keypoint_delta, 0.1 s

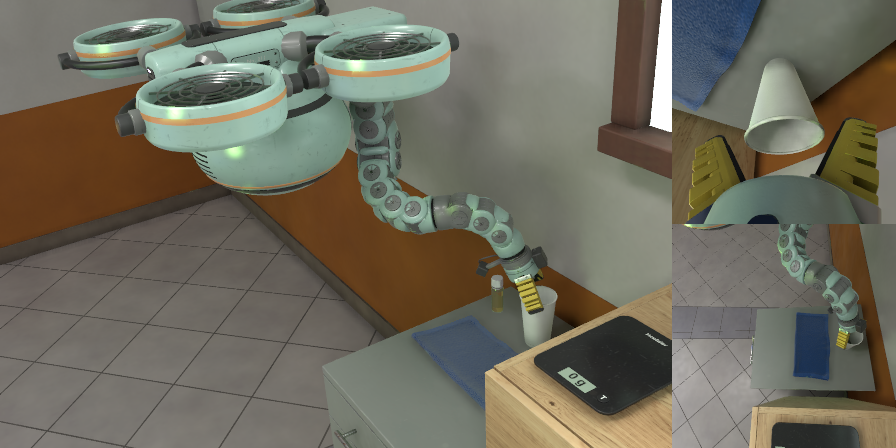R 346 943 1381, 42 90 -10, 23 0 97, 87. Camera 1067, -5 46 89, 99 11 0

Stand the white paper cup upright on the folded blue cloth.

R501503501500501500500501500
